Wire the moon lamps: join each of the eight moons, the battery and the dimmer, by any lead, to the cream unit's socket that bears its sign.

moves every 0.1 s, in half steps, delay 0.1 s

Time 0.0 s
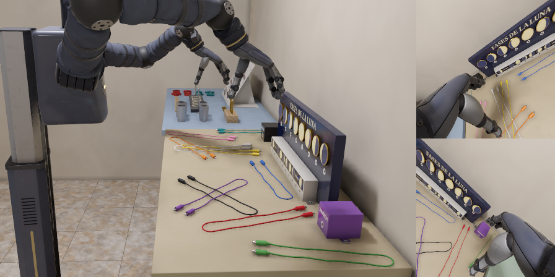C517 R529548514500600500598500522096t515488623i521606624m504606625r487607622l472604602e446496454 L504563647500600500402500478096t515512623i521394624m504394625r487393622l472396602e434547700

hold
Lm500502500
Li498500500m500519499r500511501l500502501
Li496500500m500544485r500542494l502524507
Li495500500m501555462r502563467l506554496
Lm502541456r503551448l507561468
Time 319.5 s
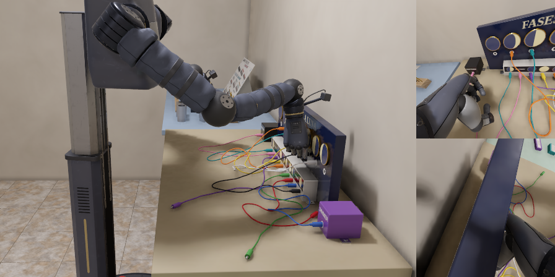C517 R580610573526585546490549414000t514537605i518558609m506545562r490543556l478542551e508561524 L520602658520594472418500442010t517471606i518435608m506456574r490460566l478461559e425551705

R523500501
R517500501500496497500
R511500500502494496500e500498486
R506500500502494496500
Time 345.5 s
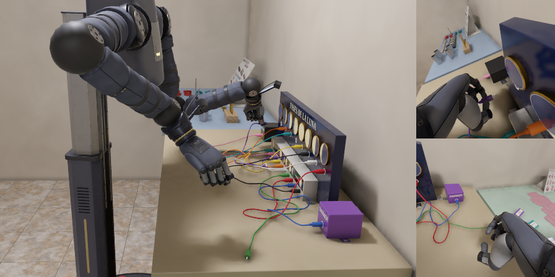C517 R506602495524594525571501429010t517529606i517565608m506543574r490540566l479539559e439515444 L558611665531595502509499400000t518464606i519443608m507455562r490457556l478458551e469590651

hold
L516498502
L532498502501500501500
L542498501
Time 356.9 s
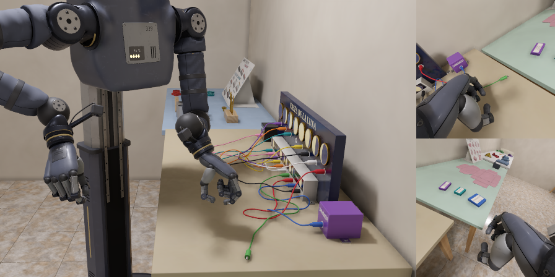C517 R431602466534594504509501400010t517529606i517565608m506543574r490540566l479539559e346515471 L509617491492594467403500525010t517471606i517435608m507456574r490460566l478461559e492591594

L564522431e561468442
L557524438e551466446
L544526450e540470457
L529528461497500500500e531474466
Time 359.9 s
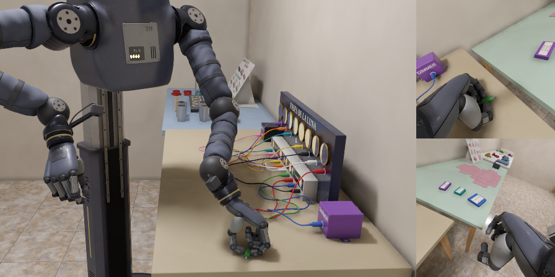C517 R431602466534594504509501400010t517529606i517565608m506543574r490540566l479539559e346515471 L525637467493594466403500522003t517467607i518443608m507456574r490460566l478461559e513573567

L500488500t503482489i504517488m500500497r500500497l501500497e519488496
L501474501t504476484i506522483
L504458510501494501500t503478486i505522483m500500497r500500497
L504444521501488504500t503476485i506524482m500500497r500500497l500500498
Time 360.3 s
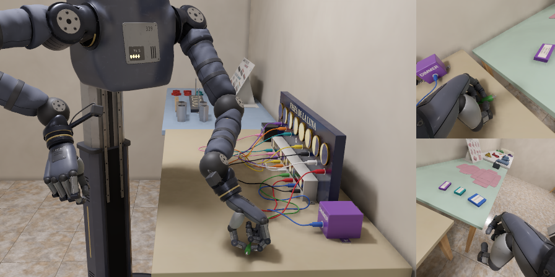C517 R431602466534594504509501400010t517529606i517565608m506543574r490540566l479539559e346515471 L525633467493594467402500522000t518465605i518443608m507456571r490460563l479461557e517571567

L507434537501484507500m500500497l501499498
L510428551501480510500m500500497r500500497l501499498e533500532
L514426564502474511500i506524480m500500497r500500497l500499498e534500536
L516430573502470514500e529504539
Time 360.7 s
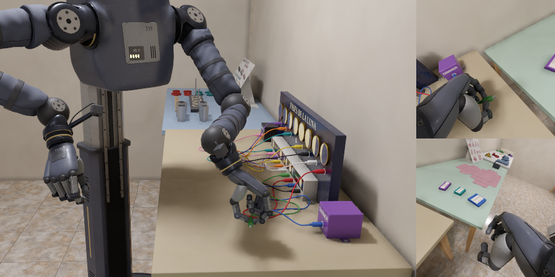C517 R431602466534594504509501400010t517529606i517565608m506543574r490540566l479539559e346515471 L527618476492594466400494508000t518465606i518443609m507456567r490460560l479460554e522571573

L517440583502466514500m500500497r500499498l500500498e523508545
L518450590501464516500e518512549
L518466595499462517500m500499498r500499498l500499498e512516557
L521480601498462516500
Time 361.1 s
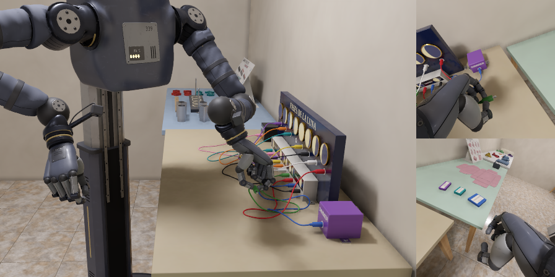C517 R431602466534594504509501400010t517529606i517565608m506543574r490540566l479539559e346515471 L530606495490593464403483482000t518464606i518443609m507456564r491459558l479459552e528573583

L522490603498460516500
L522498605497458517500i506524479m500500499r499498499
L521502604494458517500
L521502604494458517500e492516585
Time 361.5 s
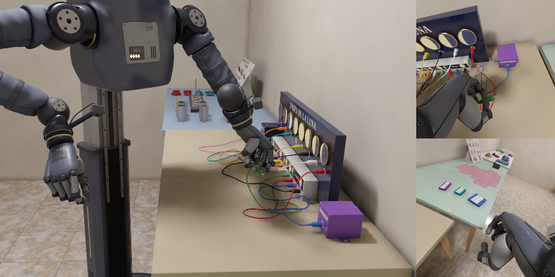C517 R431602466534594504509501400010t517529606i517565608m506543574r490540566l479539559e346515471 L535603517491590458415471455000t518464606i518443609m507455563r490458556l478458551e528578599

L522502603491456517500e489510587
L522502603490456515500e482508591
L521502604490458512500
L521500604488458511500
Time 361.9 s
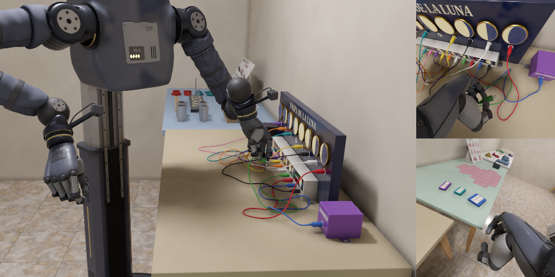C517 R431602466534594504509501400010t517529606i517565608m506543574r490540566l479539559e346515471 L540603540496586449438457434000t518464606i518443609m507455563r490457556l478458551e525581618

L522500603487458512500
L521502601486458511500e448496593
L521502601486460508500e441490592
L520500597489464505500e444482586
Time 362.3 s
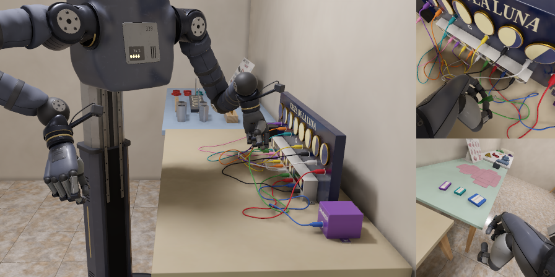C517 R431602466534594504509501400010t517529606i517565608m506543574r490540566l479539559e346515471 L545603562506580440466445424000t518464606i518443609m507455563r490457556l478458551e515580640

L512498560494478503500
L504500519
hold
hold
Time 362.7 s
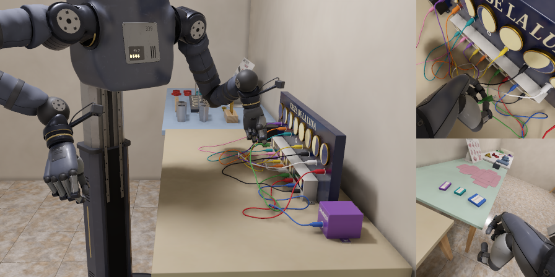C517 R431602467534594503509501400010t517529606i517565608m506543574r490540566l479539559e346515471 L547603573513577438477441422000t518464606i518443609m507455563r490457556l478458551e507578652

L501500499t503477486i506525478
hold
hold
hold
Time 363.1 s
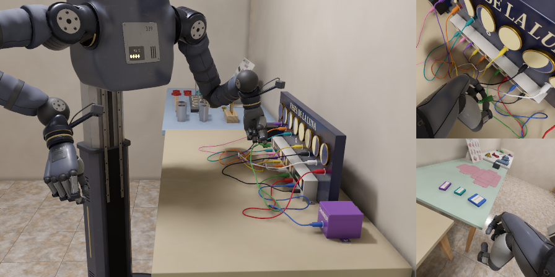C517 R431602467534594504509501400010t517529606i517565608m506543574r490540566l479539559e346515471 L547603572513578438477442422000t518464606i519443609m507455563r490457556l478458551e508578652

hold
hold
hold
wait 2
L504502516499496501500
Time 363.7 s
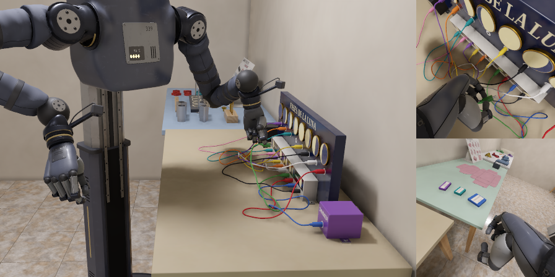C517 R431602466534594504509501400010t517529606i517565608m506543574r490540566l479539559e346515471 L547603572513578438477442422000t518464606i519443609m507455563r490457556l478458551e508578651

L507502534496492501500
L511504553493488501500
L514506567491482503500
L516508578491476503500e440474553
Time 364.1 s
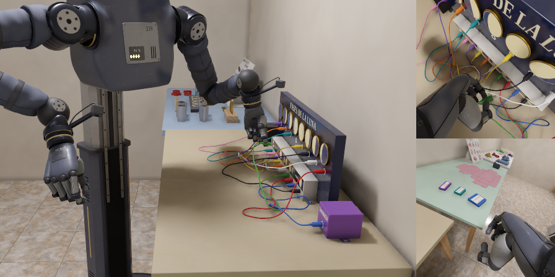C517 R431602466534594504509501400010t517529606i517565608m506543574r490540566l479539559e346515471 L549604579516576437482439423000t518464606i519443609m507455563r490457556l478458551e503576657

L519508587489472502500e431474549
L523510583487472501500e430480536
L525512573490474501500e441486522
L527516557493480501500i506525477e461490512
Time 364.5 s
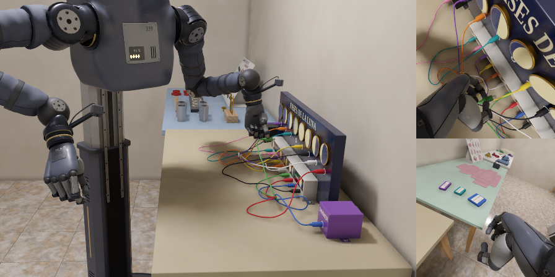C517 R431602467534594504509501400010t517529606i517565608m506543574r490540566l479539559e346515471 L554605597527571434498432426000t518464606i519443609m507455563r490457556l478458551e488571668

L530520541494486500500e480496505
L529518522497492500500
L522514509t502478487
L514508503
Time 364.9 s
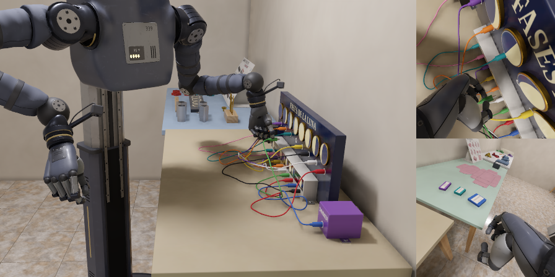C517 R431602466534594504509501400010t517529606i517565608m506543574r490540566l479539559e346515471 L560609606534568435507429430000t518464606i519443609m507455563r490457556l478458551e483569669

L504504502
hold
hold
hold
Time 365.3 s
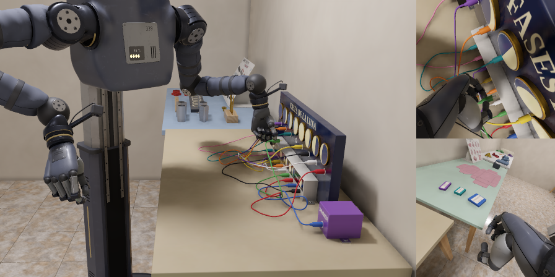C517 R431602466534594504509501400010t517529606i517565608m506543574r490540566l479539559e346515471 L562610607534568435507429430000t517465606i519443609m507455563r490457556l478458551e484570668

hold
hold
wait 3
L516498502500498500500i507525476
L532498502500496500500
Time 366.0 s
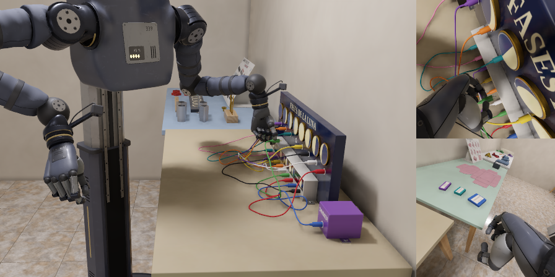C517 R431602466534594504509501400010t517529606i517565608m506543574r490540566l479539559e346515471 L562610607534568435507429430000t517465606i519443609m507455563r490457556l478458551e484570668

L542500504500496503500
L542500504
L535498502
L527498502
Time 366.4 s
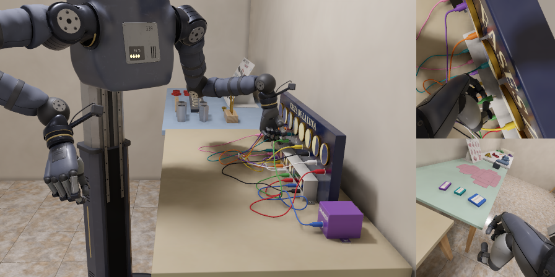C517 R431602466534594504509501400010t517529606i517565608m506543574r490540566l479539559e346515471 L571610607535568436509429430000t517465606i518443609m507455563r490457556l478458551e491571667

L518500502
L513500502
L510500502500498500500
L511498500500496503500
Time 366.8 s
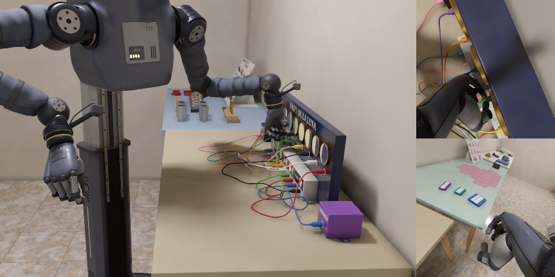C517 R431602466534594504509501400010t517529606i517565608m506543574r490540566l479539559e346515471 L575610608535568436509429430000t517465606i518443609m507455563r490457556l478458551e495571666

L514498500500494506500t503478488i507525475
L518498502500494506500
L523500501500492506500
L525500501500492506500
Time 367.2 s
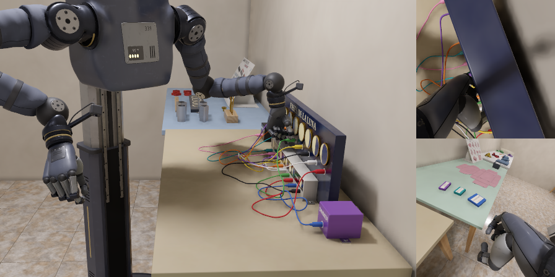C517 R430602466534594504509501400010t517529606i517565608m506543574r490540566l479539559e346515471 L576610608535570437515430431000t516465605i518443609m507455563r490457556l478458551e498571664

L530500502e527494497
L532500502499498501500t506477485i506524480
L530500502
L524500502
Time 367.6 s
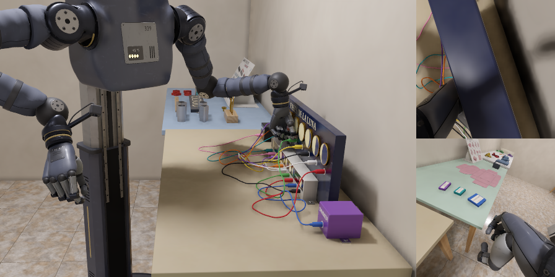C517 R430602466534594504509501400010t517529606i517565608m506543574r490540566l479539559e346515471 L578610608534570438520430431000t513464604i518443609m507455563r490457556l478458551e502571663

L518500502502502496500
L513500502502504493500
L508500500500506494500
L503500500500504494500
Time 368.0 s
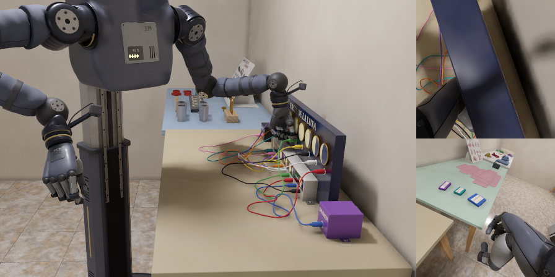C517 R430602466534594504509501400010t517529606i517565608m506543574r490540566l479539559e346515471 L578610608535570438516430431000t513463604i518442609m507455563r490457556l478458551e501571664

L503500500
L503500500499502499500
hold
hold
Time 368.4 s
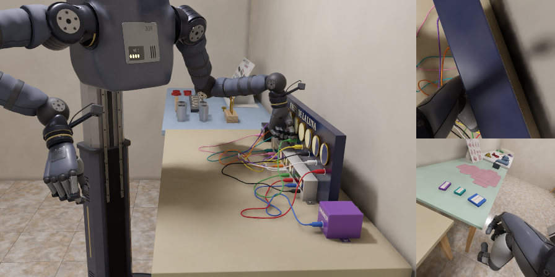C517 R431602466534594504509501400010t517529606i517565608m506543574r490540566l479539559e346515471 L578610608535569437514429431000t514463605i518442609m507455563r490457556l478458551e499571664

L501500501500500500500
hold
hold
hold
L500500500
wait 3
Lt505478486i505524481
L503500500t503489494i503513492
Lt500501500i500501500
L504502499t500502500i500499500
Lt500503501i500497500
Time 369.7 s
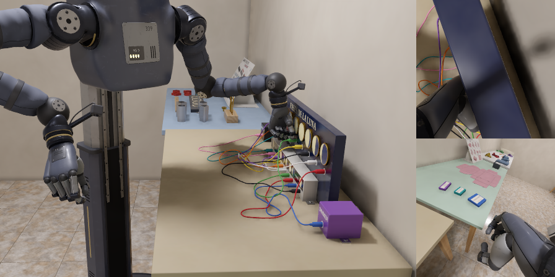C517 R431602466534594504509501400010t517529606i517565608m506543574r490540566l479539559e346515471 L578610608535569437514429431000t514464605i518442609m507455563r490457556l478458551e499571665

Lt500504500i500496499
Lt500509501i499490499m500501503r500501502l500501502
Lt500515501i498484498m500501506r500501504l500501503
Lt499518505i498483500r500503505l501503504
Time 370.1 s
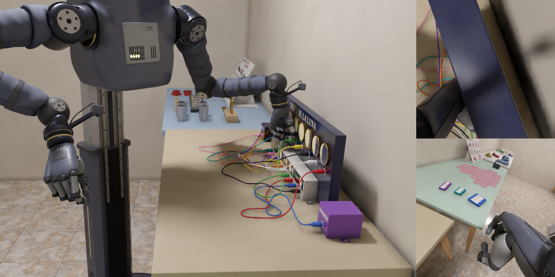C517 R431602466534594504509501400010t517529606i517565608m506543574r490540566l479539559e346515471 L579610608535569437514429431008t514469605i518437609m507456563r490458556l478458551e500571664

Lt499518505m499500506r500501506l501501505
Lt502515504i499495501m499500506r500500504l500500503
Lt502504501r500499503l500500503
Lt502496498m500500503r500500502
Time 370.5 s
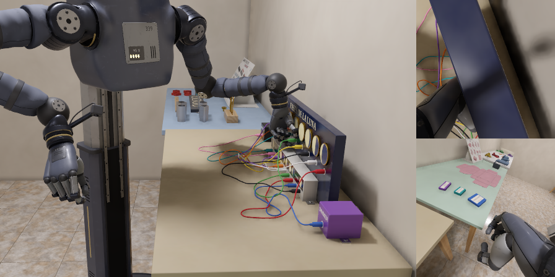C517 R431602466534594504509501400010t517529606i517565608m506543574r490540566l479539559e346515471 L579610608535569437514429431037t513491611i516421609m506456571r490460563l479460557e500571664

Lt502492497i500499500r500500502
Lt502493497l501500501
L496494504t502496498r500500501
L487486510
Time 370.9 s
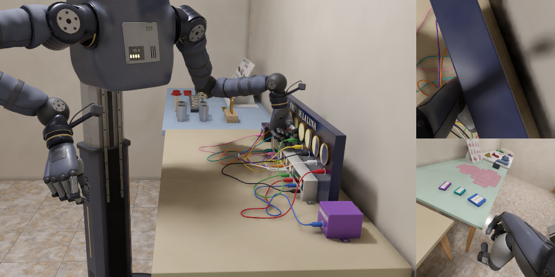C517 R431602466534594504509501400010t517529606i517565608m506543574r490540566l479539559e346515471 L578610608535569437514430430032t514486608i515420609m506456574r490459565l478461559e500571664

L473480512501504501500t502499499l500500501
L459478511504512502500t501500500
L454480510510530499500t500502501
L452484507519552496500t499502501
